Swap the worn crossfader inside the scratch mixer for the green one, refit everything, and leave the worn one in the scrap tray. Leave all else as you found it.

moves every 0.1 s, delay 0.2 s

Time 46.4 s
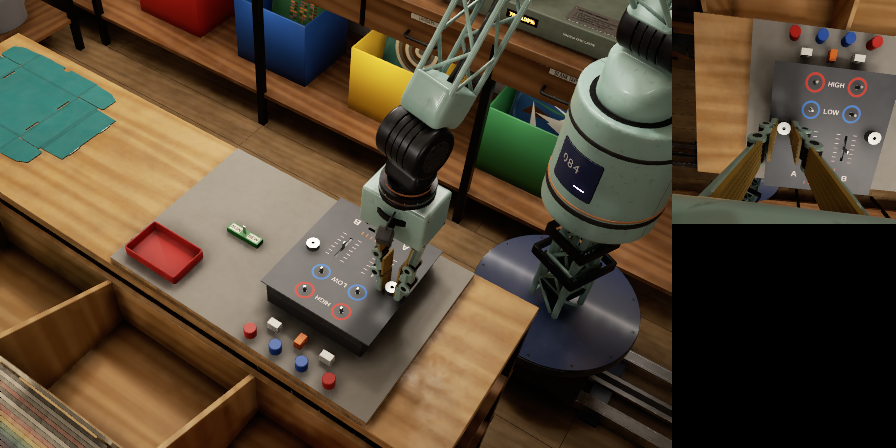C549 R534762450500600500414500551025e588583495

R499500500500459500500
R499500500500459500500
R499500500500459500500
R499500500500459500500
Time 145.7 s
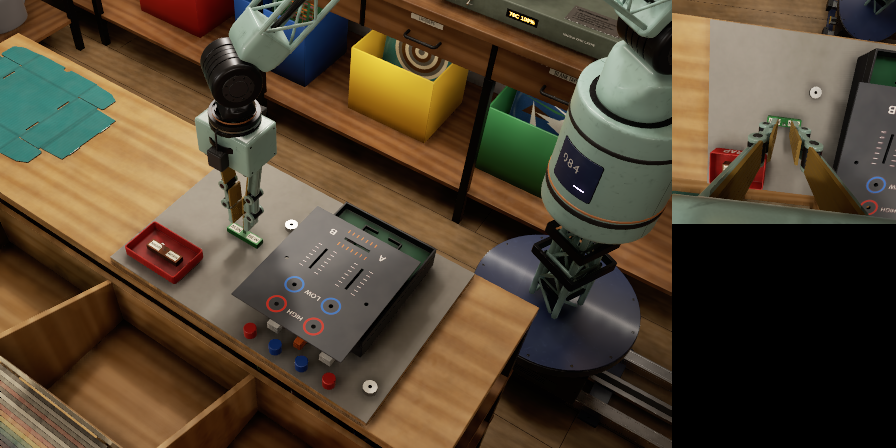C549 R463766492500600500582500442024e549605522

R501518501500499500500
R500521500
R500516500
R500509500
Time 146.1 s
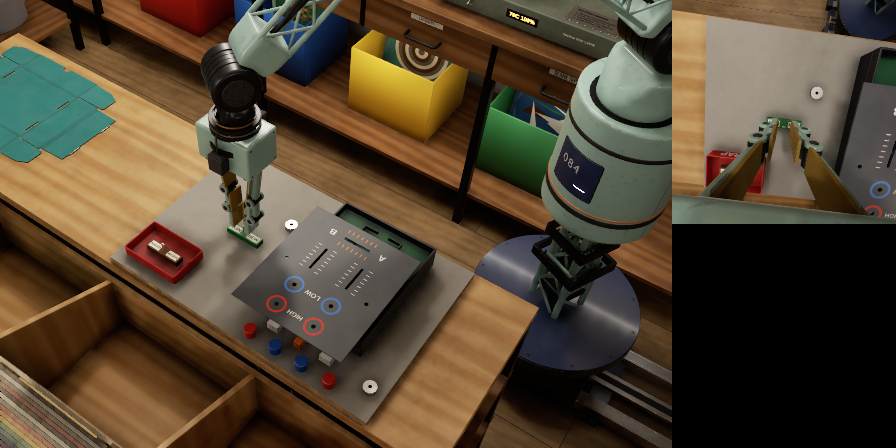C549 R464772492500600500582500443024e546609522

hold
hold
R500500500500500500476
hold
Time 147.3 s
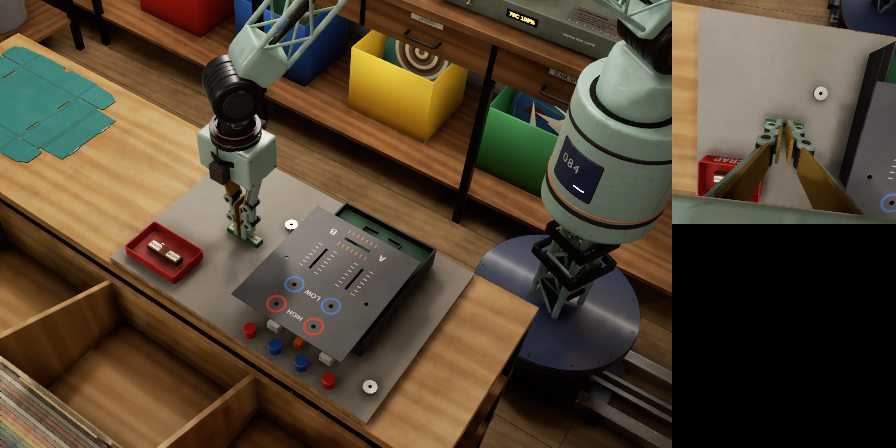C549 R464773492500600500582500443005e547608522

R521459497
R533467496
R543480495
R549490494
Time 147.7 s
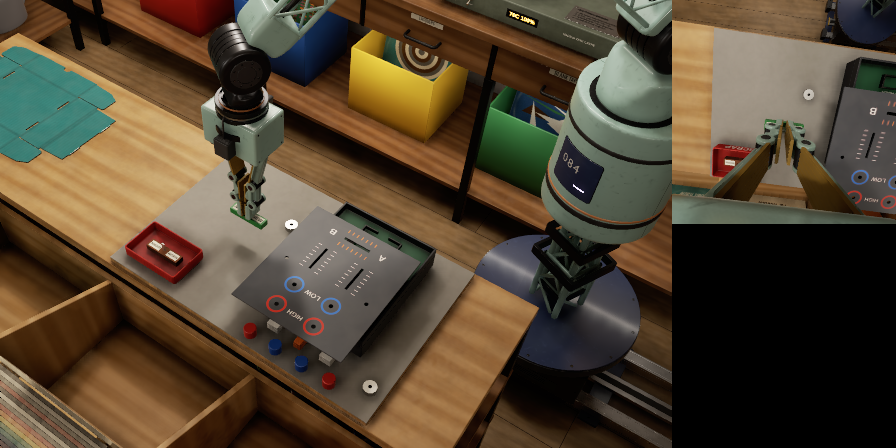C549 R470756491499600500582501443005e558594524

R551497494
R551500494
R551500494
R551500494
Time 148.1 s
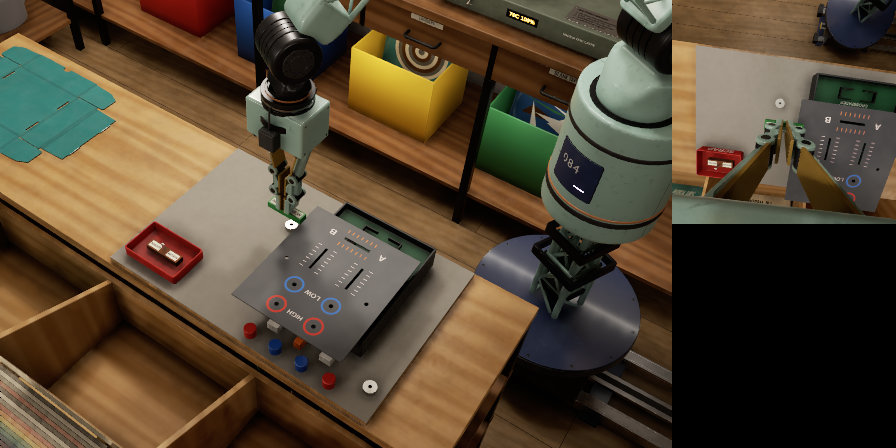C549 R491752488498600500582502443005e571583522

R551500494
R551501494
R549505495
R546512495
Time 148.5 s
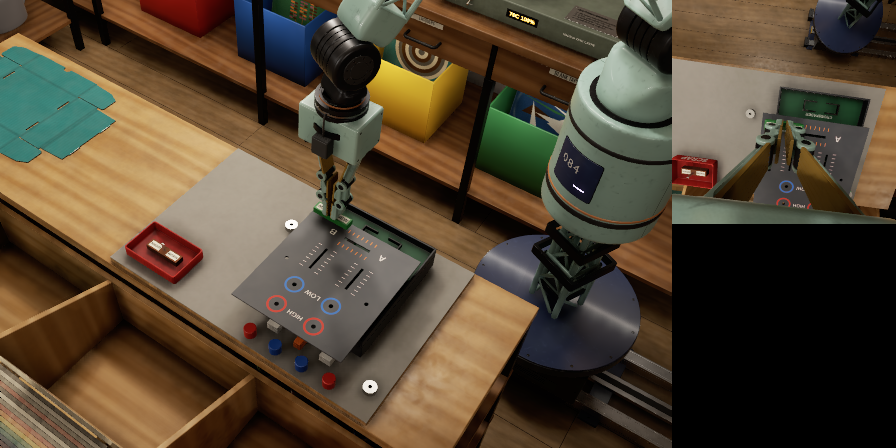C549 R513752485498600500582502443005e582575520

R534519496
R518523498
R506520499
hold
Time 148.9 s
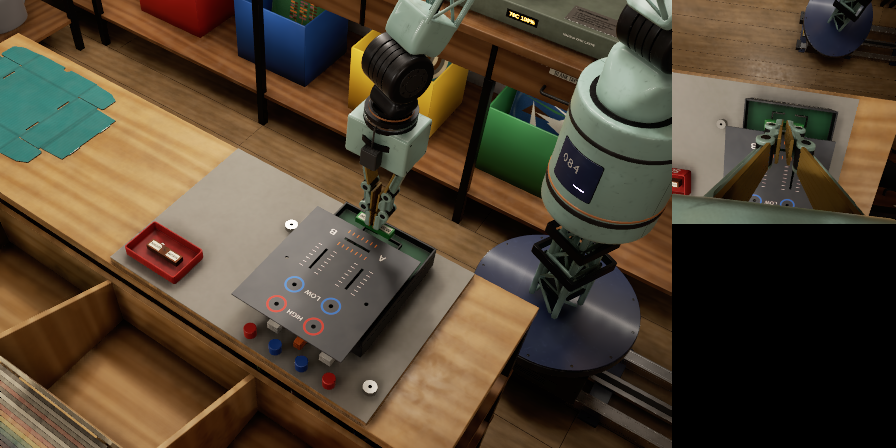C549 R530757483498600500582502443005e586575515

R500501500
hold
hold
hold
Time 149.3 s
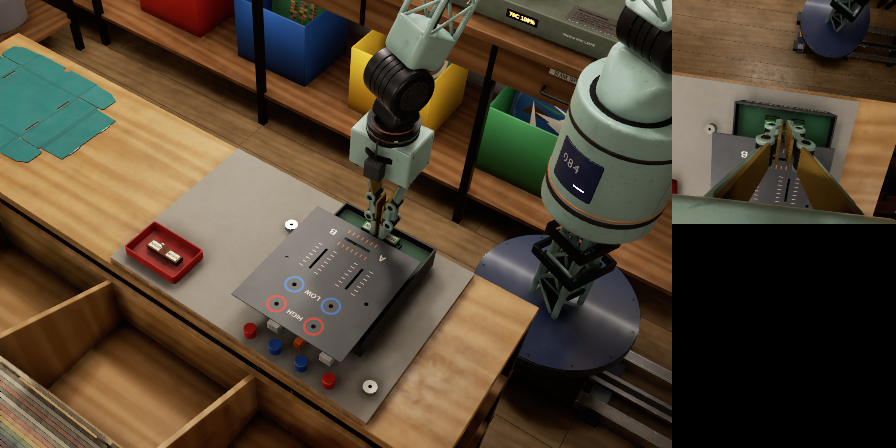C549 R530761483500600500582500443005e584576515

R501500500
R501501501
R501504501
R500506500
hold
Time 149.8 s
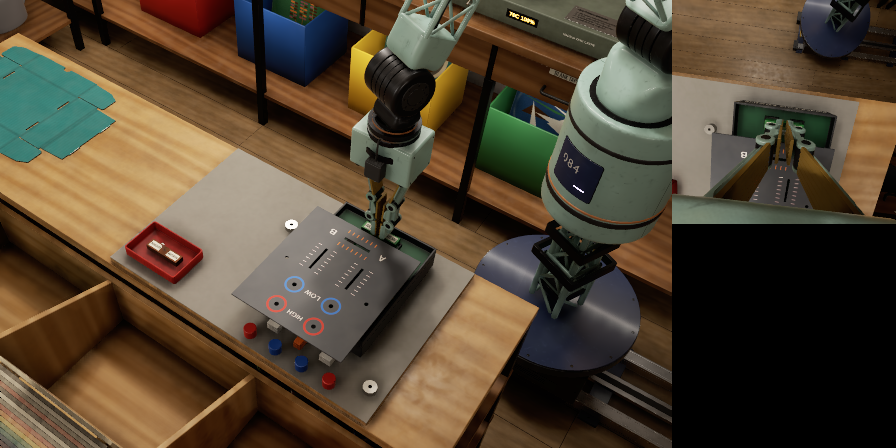C549 R531762483500600500582500443005e583576515

R500502500
hold
hold
hold
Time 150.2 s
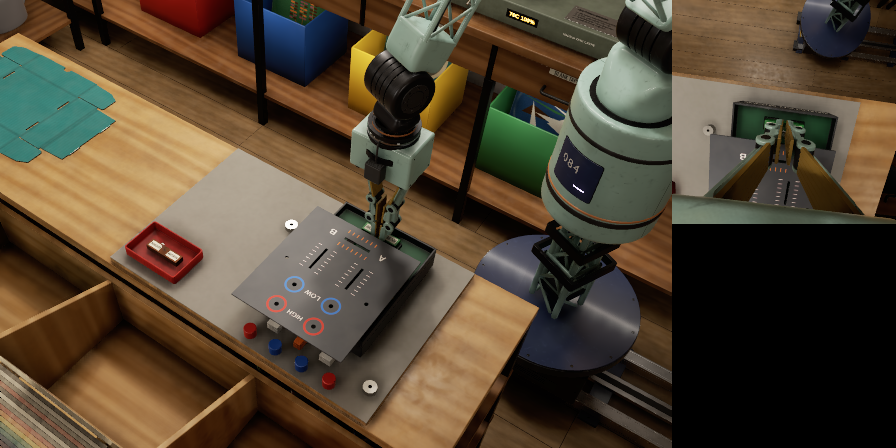C549 R531763483500600500582500443005e583577514

R499501499
R500501500
R501501501
hold
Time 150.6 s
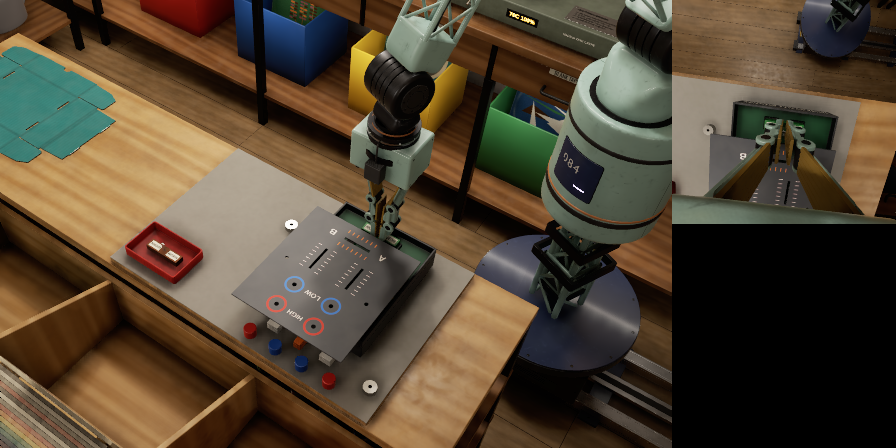C549 R531763483500600500582500443005e583577514

R501499500
hold
R500500499
R499500500
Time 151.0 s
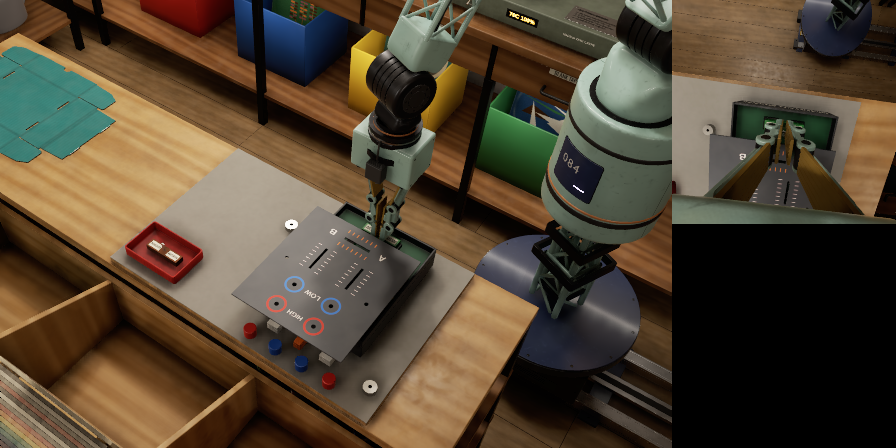C549 R531763483500600500582500443005e583577514

hold
R499500501
R500500501500501500500
hold
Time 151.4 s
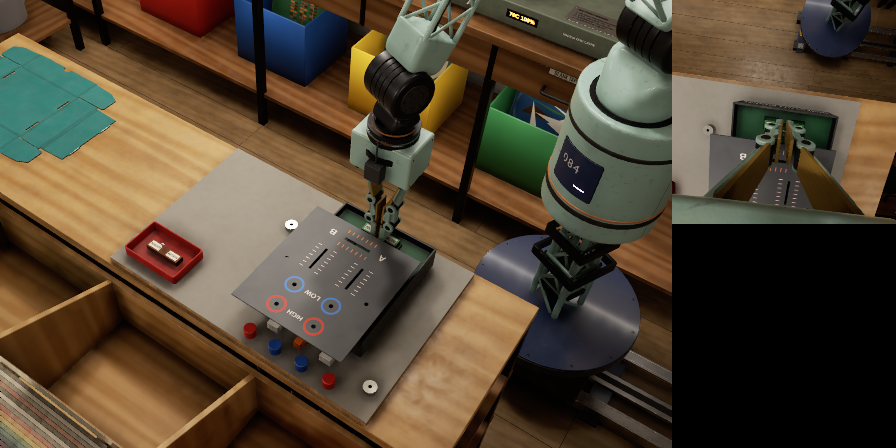C549 R531763483500600500582500443005e583577514

R501501500500500500500
hold
hold
R500500500
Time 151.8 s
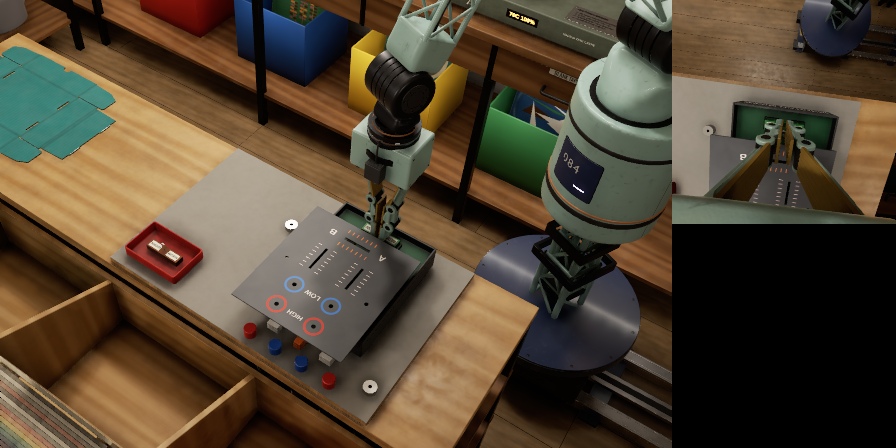C549 R531763483500600500582500443005e583577514

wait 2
R500503500
R500505500
R500504500
hold
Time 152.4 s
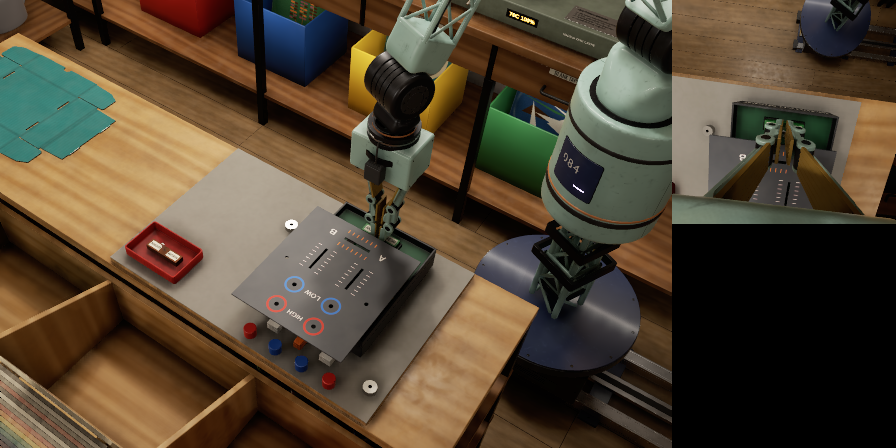C549 R531764483500600500582500443005e582578514

hold
R500500500500500500514
hold
hold
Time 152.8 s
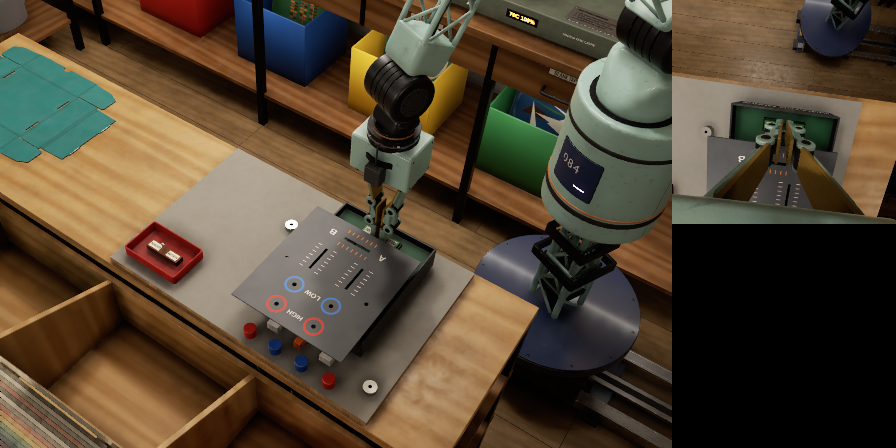C549 R531764483500600500582500443005e582578514

hold
R499492501
R498478502
R495472506500503494500
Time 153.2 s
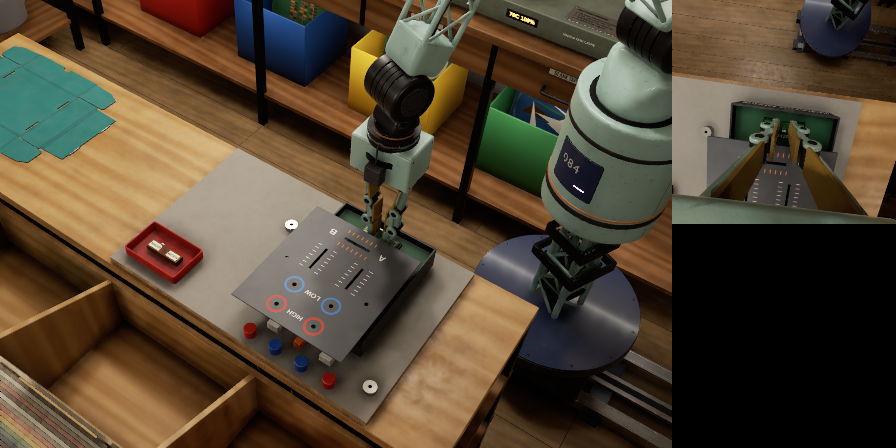C549 R531763483500600500582500443020e583577514

R491478509500507484500
R487487511499511476492
R488491512497513471500
R488493513493514470500
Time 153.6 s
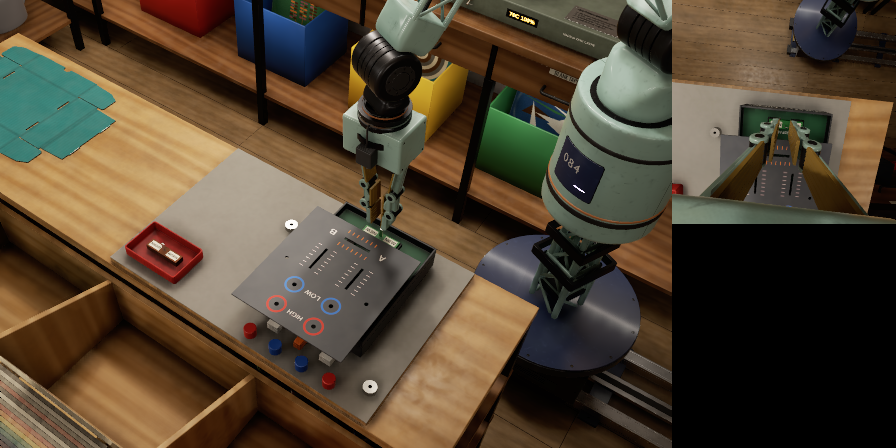C549 R528754486514599499577489437020e578578521

R485496513489514471500
R485497514486515474500
R483499514484517476500
R483500515481519478500
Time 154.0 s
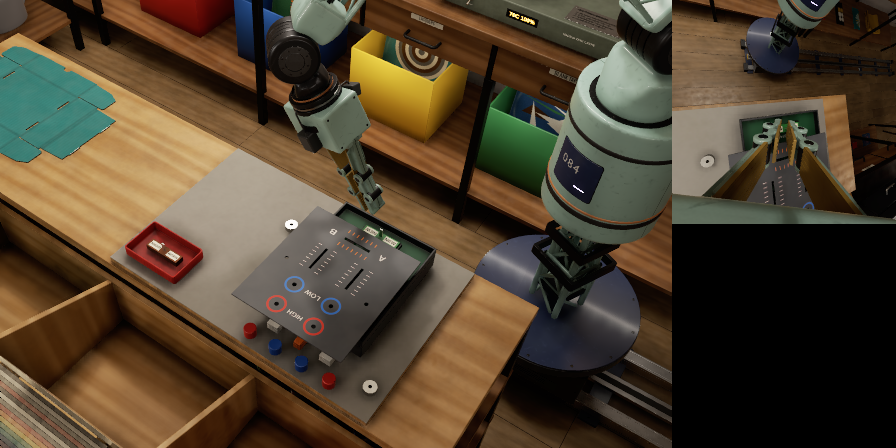C549 R523751492550585482552454428012e555595533

R482502515479520481500
R483502515478522484500
R482504514478524488500
R482505514478525491500
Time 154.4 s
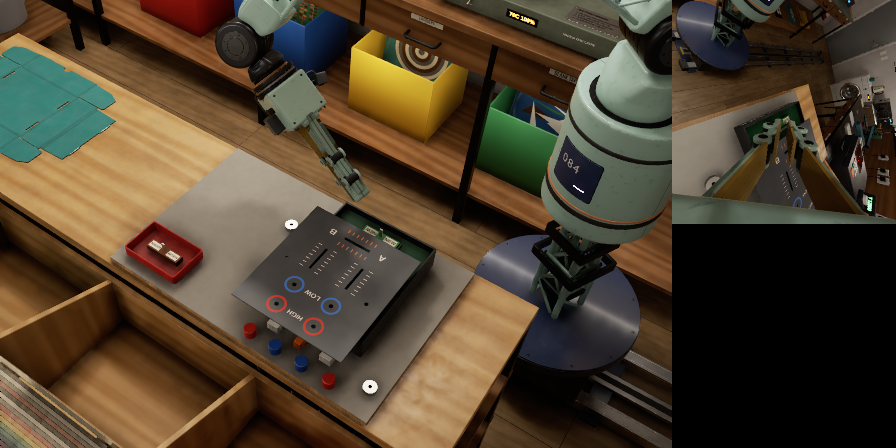C549 R515751498561559448516426435012e537611554

R483505512479526494500
R483506511480528497500
R484507510482529501500
R484509509485530503500
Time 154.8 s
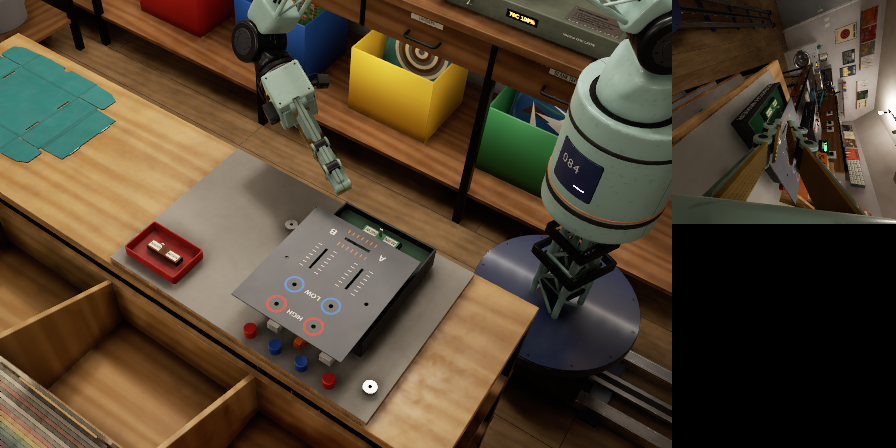C549 R508752503542532415488409460012e530623575

R486510507487530505500
R488510506490530507500
R489510504493531508500
R490510501495531509500
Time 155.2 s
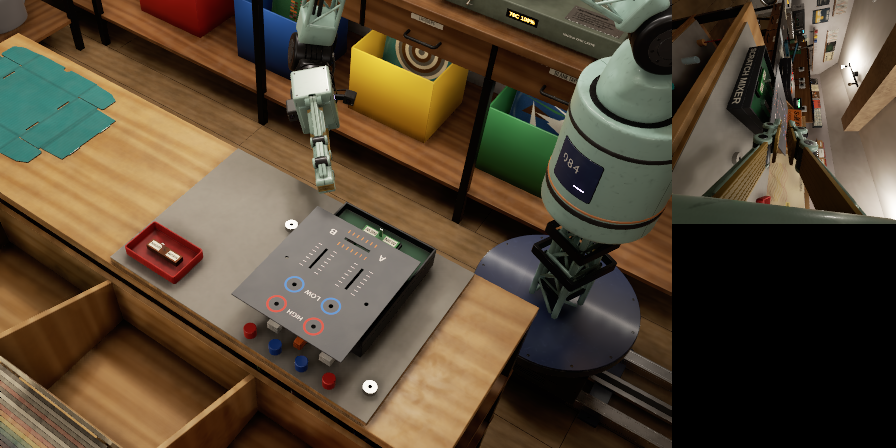C549 R502755506500512401483402488012e527631587

R492512499498530510500
R494514496500527509500
R497516491500520507500
R498516489500512504500
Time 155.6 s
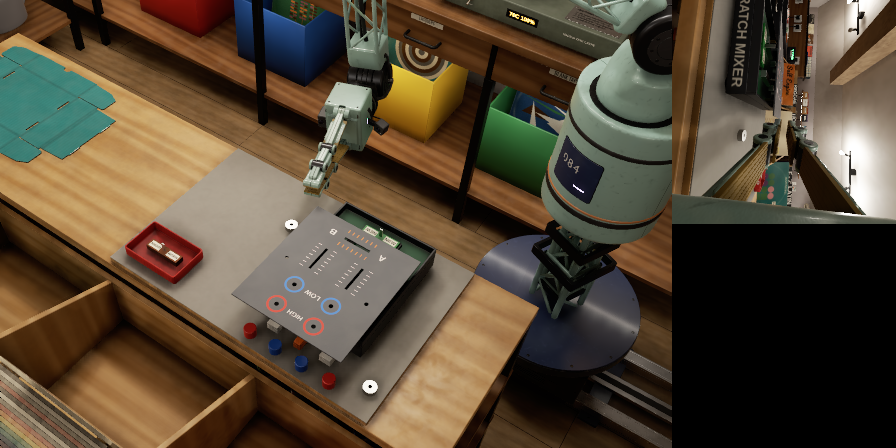C549 R498760507456504410494400499012e522641582

R500510493
hold
R500501499500500500500
hold
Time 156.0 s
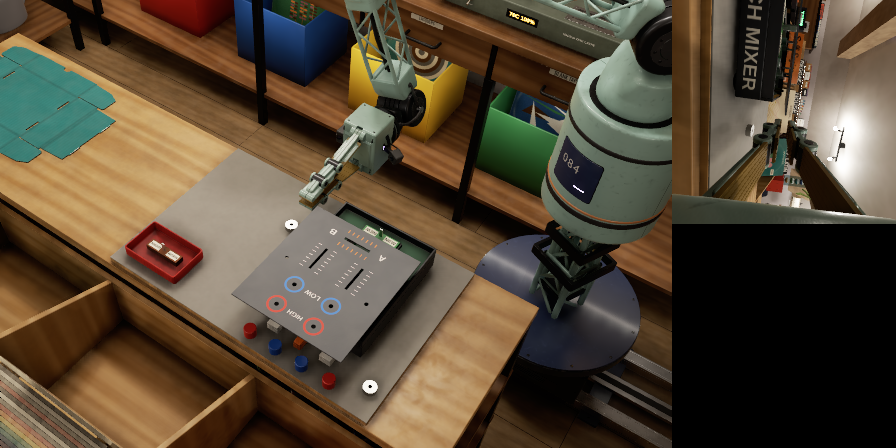C549 R497765504442502418499400499012e518649575

hold
R502500492
R504500484
R505500481
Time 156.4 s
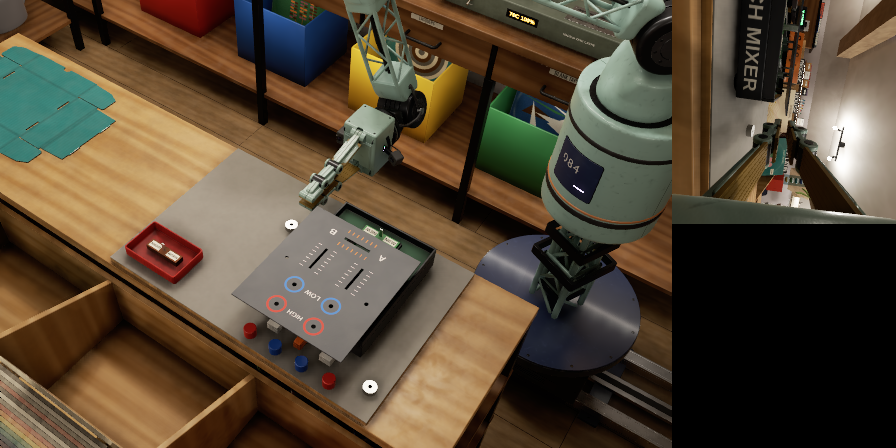C549 R497765503442502418499400499012e518649573

R505499484
R507500487
R507500490
R504500494
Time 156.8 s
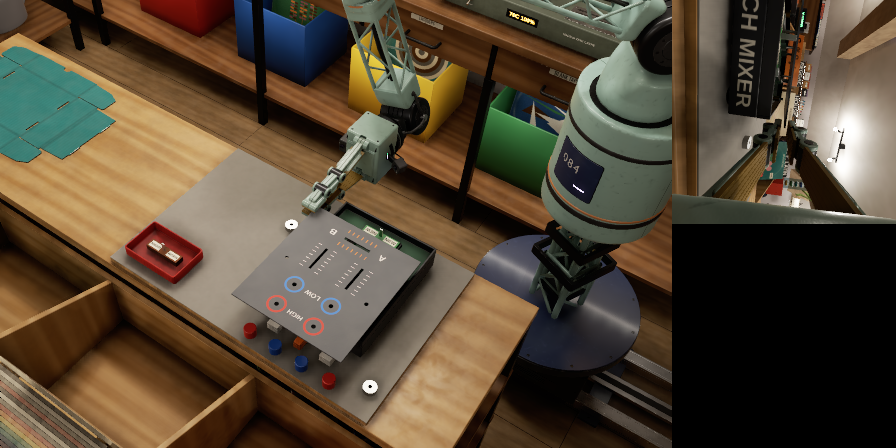C549 R499765496442502418499400498012e518649564

hold
hold
R500500501500500500488
hold
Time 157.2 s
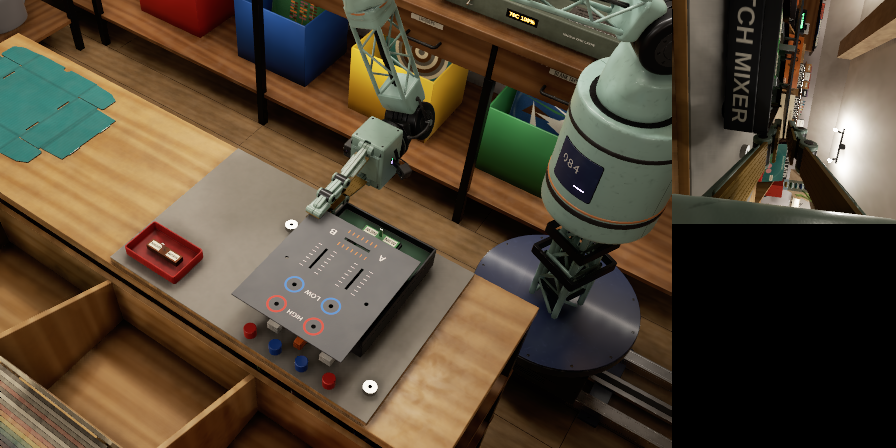C549 R501765494442502418499400499012e517649562

hold
hold
hold
hold
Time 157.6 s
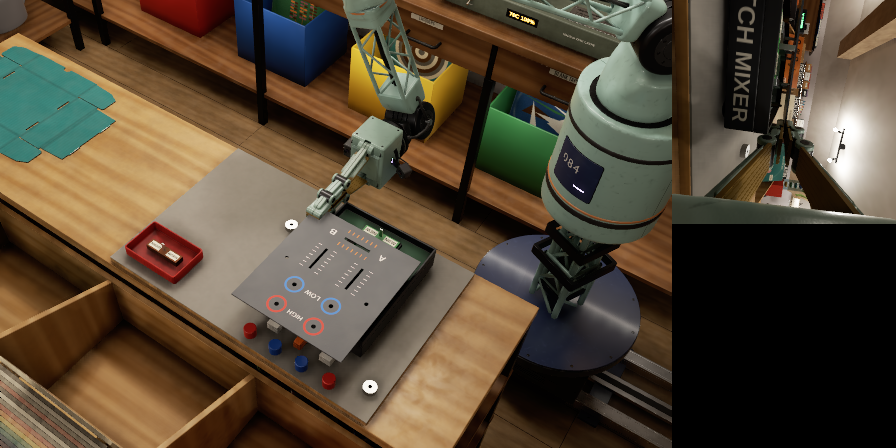C549 R501765494442502418499400498002e517649562

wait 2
R500493500498500500500
R501486501497500501500
R505483505496500501500
R510485511494499500500
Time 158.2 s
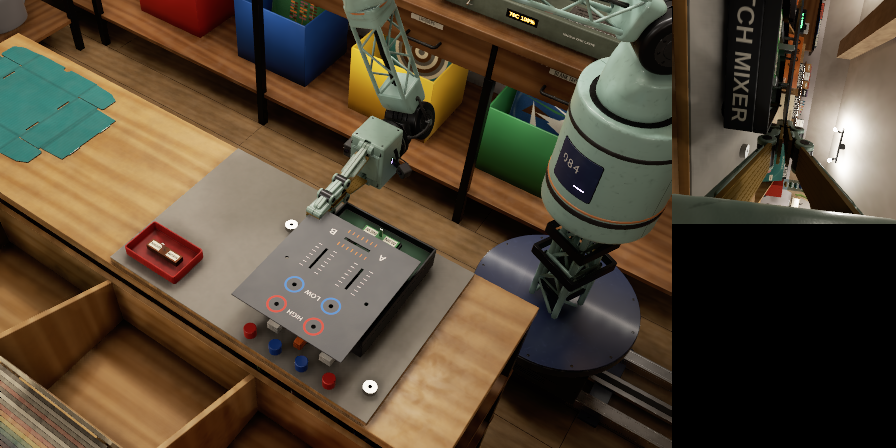C549 R500763494442501419499400499002e518647562

R514490517
R517493520496500501500
R517495519498501502500
R514496514498500502500
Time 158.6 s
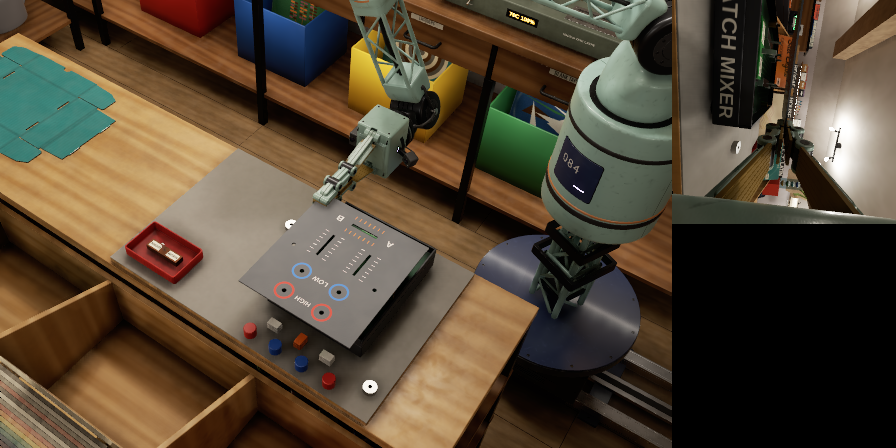C549 R505758500443499418500400501002e519646571

R509499508498499503500
R505501502499499504500
R503502500500500504500
R503501500501500503500
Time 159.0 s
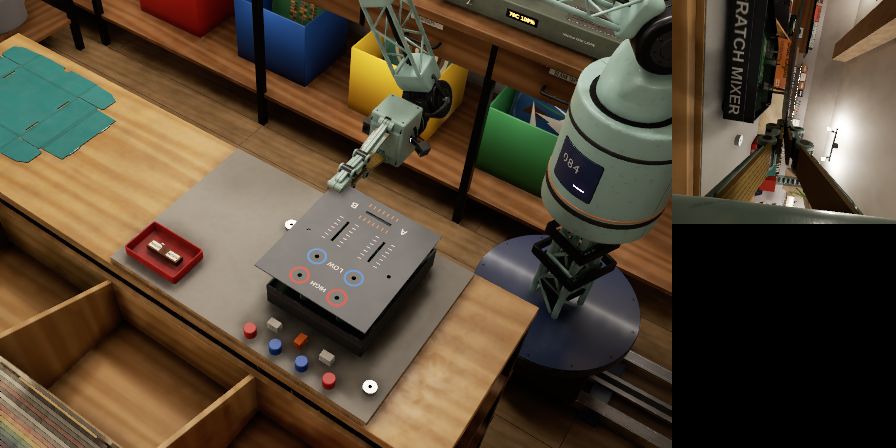C549 R511757505443499418505400498002e518648577

R503500500500500503500
R503500499499500503500
hold
hold
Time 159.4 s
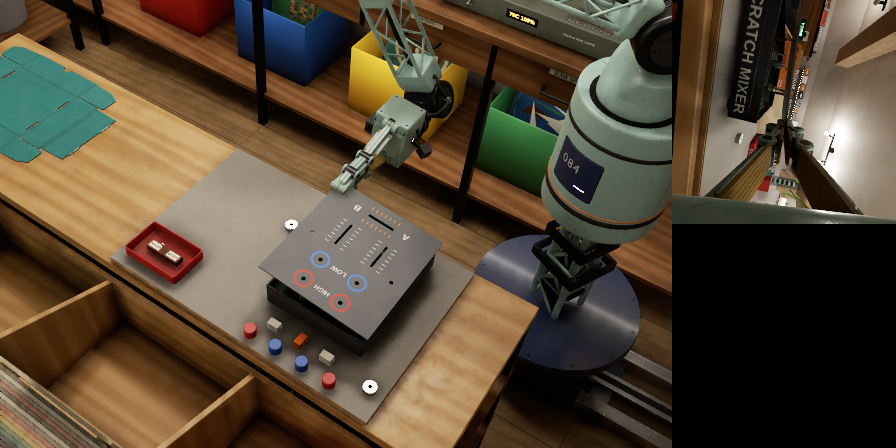C549 R512758505443499418510401494002e518648576

hold
R500503500497500500500
R500506500
R500508500
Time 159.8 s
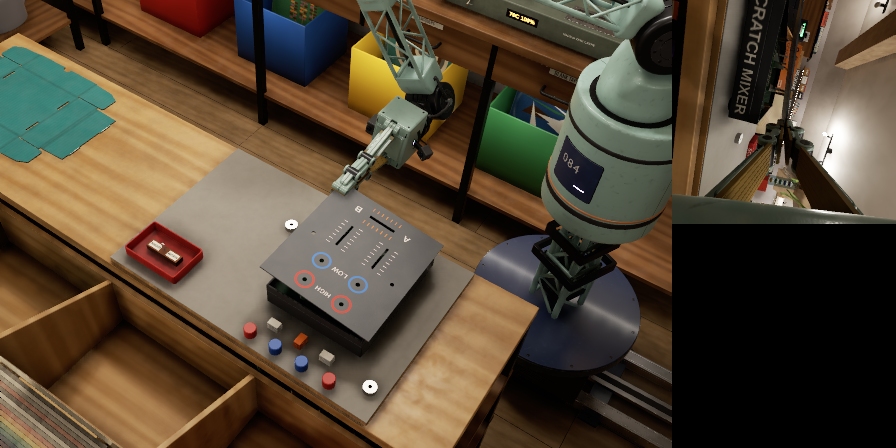C549 R512758504443499418510401494002e518650576

R500507500
R500504501
R500501500
hold
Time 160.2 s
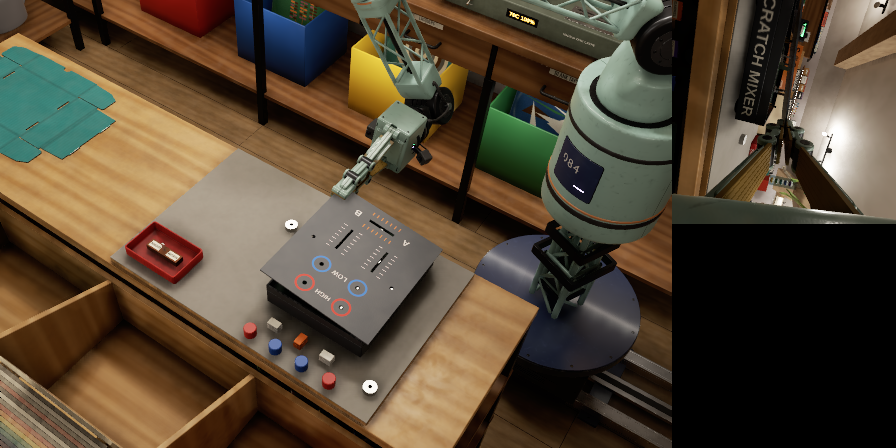C549 R512762504443498418511401495002e516654577

hold
R500498500501500500510
R500496501502499500506
R499496507
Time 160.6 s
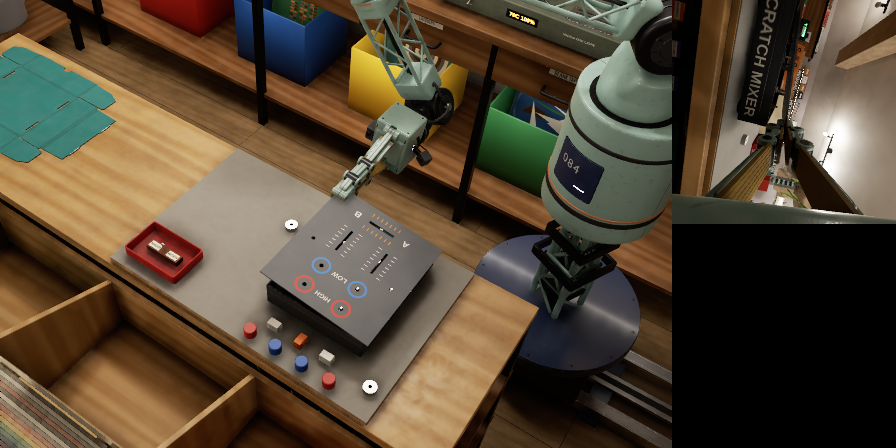C549 R512762504443500418511401493002e517652576

R498499514
R498499513
R498500509499500500514
R499502504498500498500
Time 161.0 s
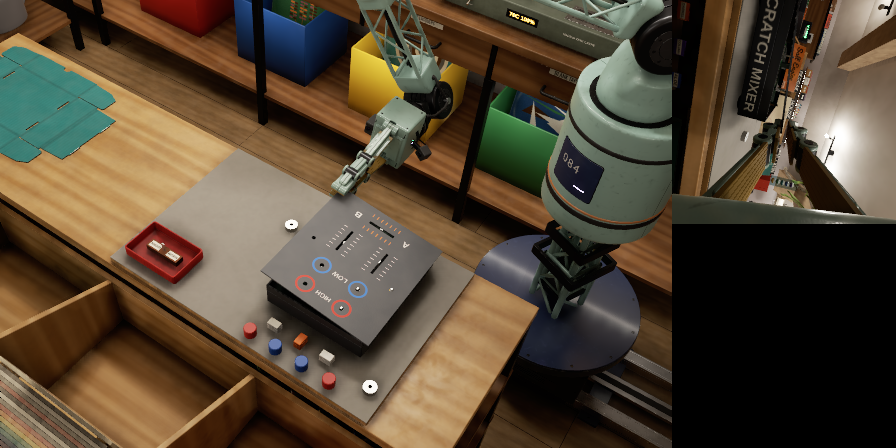C549 R512761509443501418510401492012e518650582

R500502502497500496527
R500503500497500495500
R500503500497500495500
R499505500497501496500
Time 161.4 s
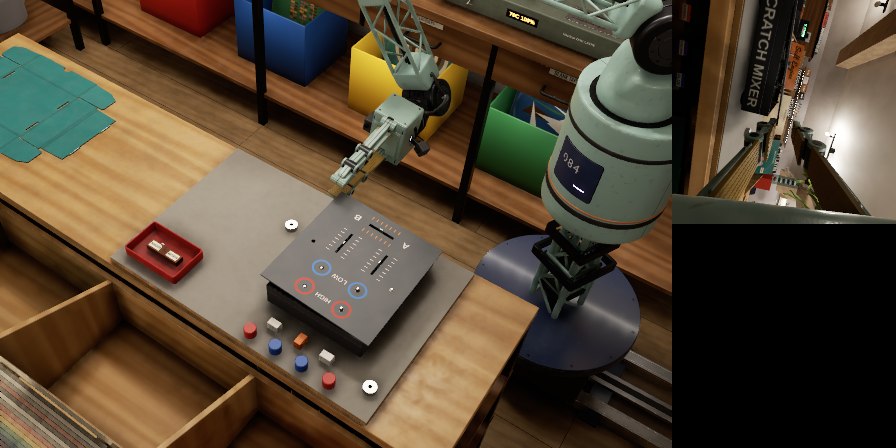C549 R512762510443500418507400495040e518651584

R499507500497501497500
R500508500498500498500
R500506500499500499500
R500503500
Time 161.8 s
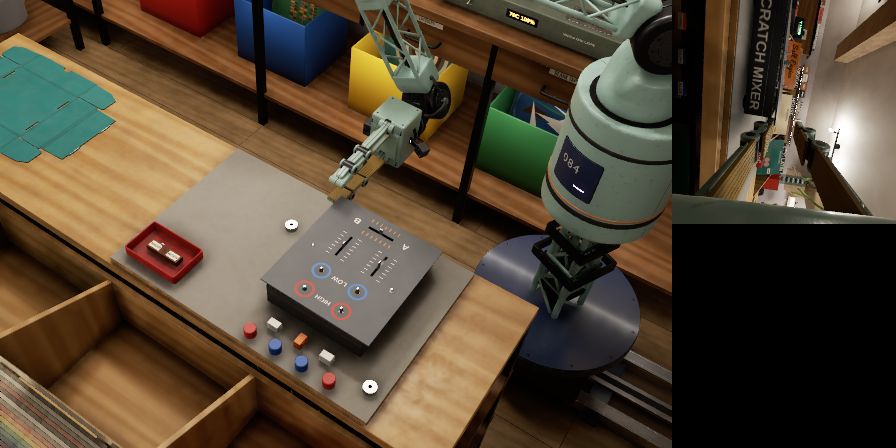C549 R511764510443500418501400499040e517655584

R500502500500500499500
hold
R500500500
R500500501
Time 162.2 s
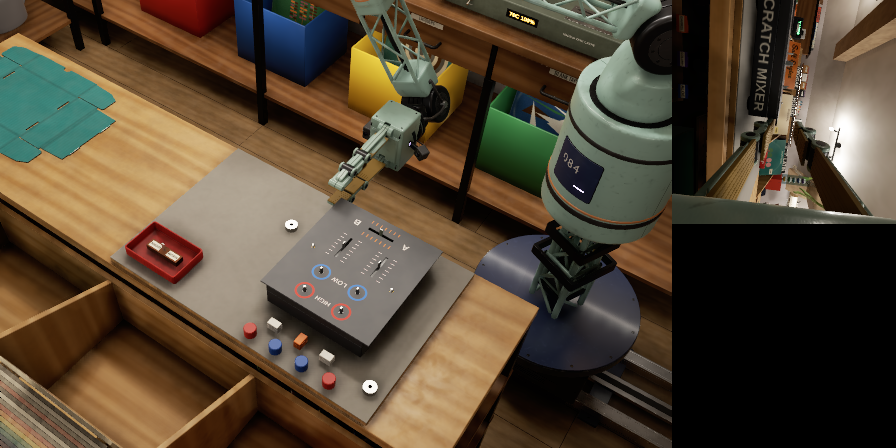C549 R511766510443500418500400500040e516656584

R502500505
R503500510
R505499515
R505498517500499501500
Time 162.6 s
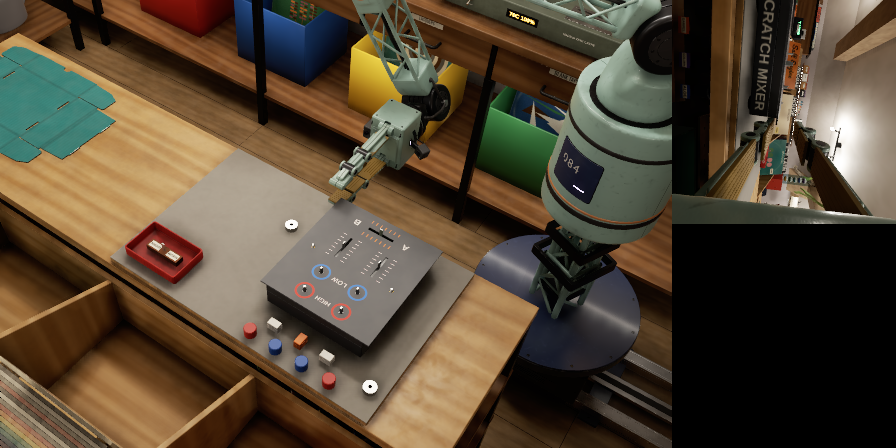C549 R512766513443500418500400500040e517656587

R501493513501493503500
R496488507503487506500
R494486504505480511500
R494489502507475514500
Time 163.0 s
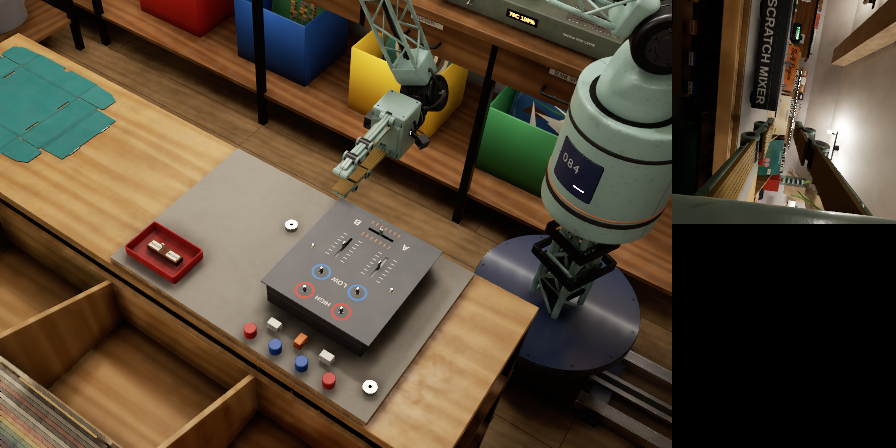C549 R513762517453499412507400498040e520651597

R493491500508473516500
R493492499508473517500
R493493498508474517500
R493493497507475517500
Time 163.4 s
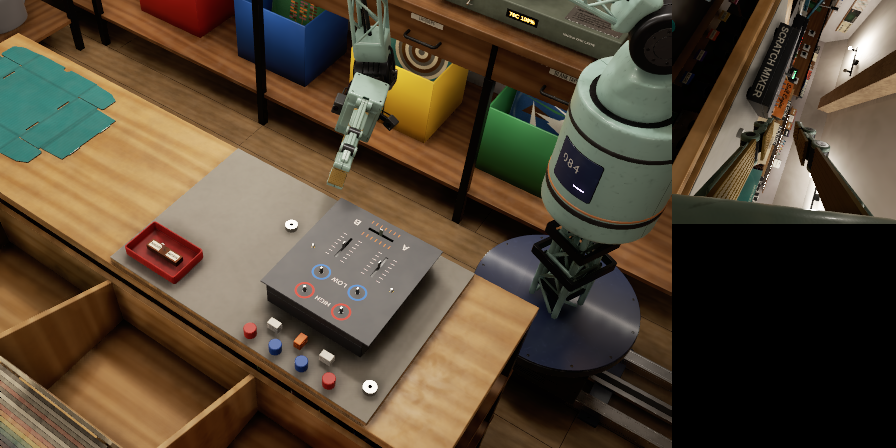C549 R510758517492502400532406495040e525640600

R493494495507476518500
R492495493506477519500
R492495493505477520500
R493496493505477520500
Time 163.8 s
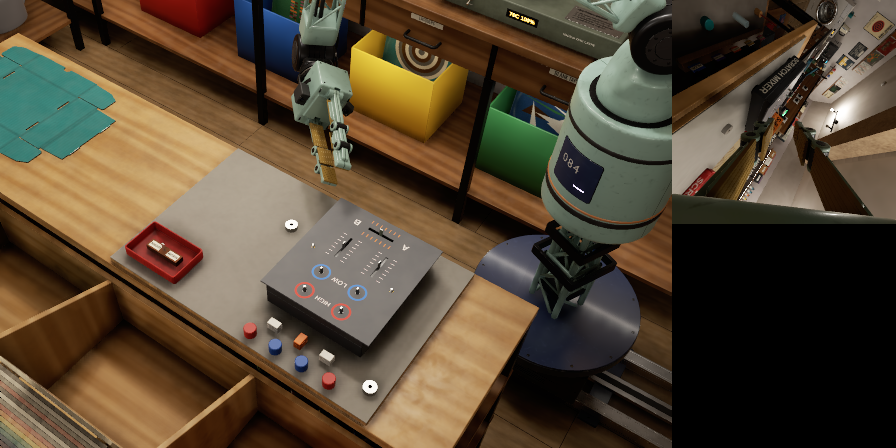C549 R507756516523513403555416502040e526633591

R493497493505478520500
R492497492504478520500
R492498491503477520500
R492499491503477521500
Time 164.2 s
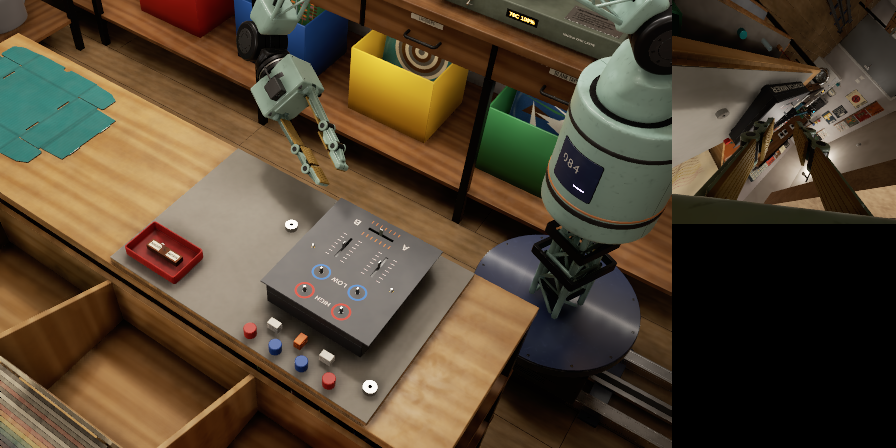C549 R503754513551533420575438522040e526629578

R492500491503477521500
R492500491503477521500
R492501491503477521500
R493501491502477521500
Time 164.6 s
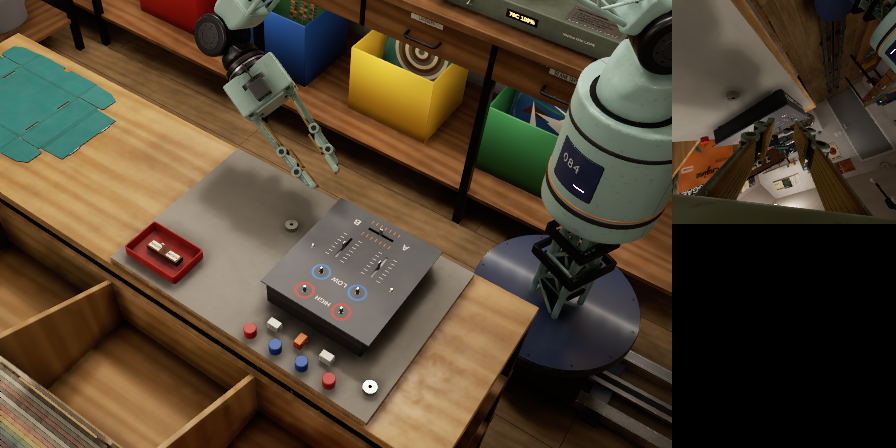C549 R499754510561551440579458544040e529625563

R493503491502477521500
R494504491502476522500
R494503491502476522500
R493504491502476522500
